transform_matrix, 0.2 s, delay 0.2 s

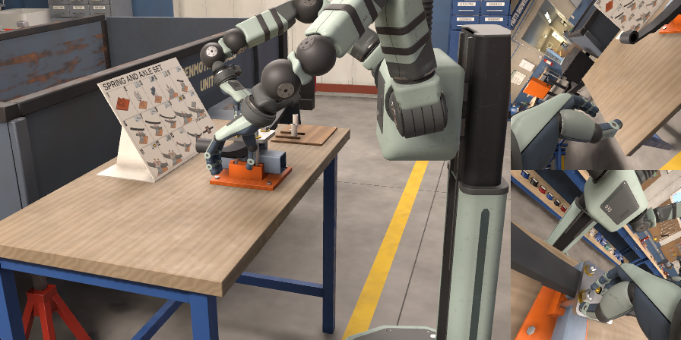R 477 -141 945, -2 2 -100, -77 64 3, 15, tips 12 20 105, 13 59 106, 5 37 62, -8 34 55. L 432 380 998, 0 0 -100, -97 25 0, 40, tips 37 -22 103, 17 -75 105, 6 -75 107, -11 -74 102. Base. Camera 278 1467 1388, 10 -94 -34, -99 -10 -3
right matrix: -0.639 -0.769 -0.021 0.477 -0.769 0.639 0.024 -0.141 -0.005 0.032 -0.999 0.945; gripper: 0.015; thumb: 0.012 0.020 0.105; index: 0.013 0.059 0.106; middle: 0.005 0.037 0.062; ring: -0.008 0.034 0.055
left matrix: -0.251 -0.968 0.002 0.432 -0.968 0.251 -0.004 0.380 0.004 -0.003 -1.000 0.998; gripper: 0.040; thumb: 0.037 -0.022 0.103; index: 0.017 -0.075 0.105; middle: 0.006 -0.075 0.107; ring: -0.011 -0.074 0.102
base: 0.000 0.000 0.000

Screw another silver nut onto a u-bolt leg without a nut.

right matrix: -0.557 -0.830 -0.025 0.477 -0.831 0.557 0.021 -0.140 -0.003 0.033 -0.999 0.944; gripper: 0.012; thumb: 0.012 0.024 0.105; index: 0.012 0.055 0.106
left matrix: -0.251 -0.968 0.001 0.433 -0.968 0.251 -0.004 0.380 0.003 -0.002 -1.000 0.998; index: 0.016 -0.074 0.105; middle: 0.006 -0.074 0.107; ring: -0.011 -0.075 0.103
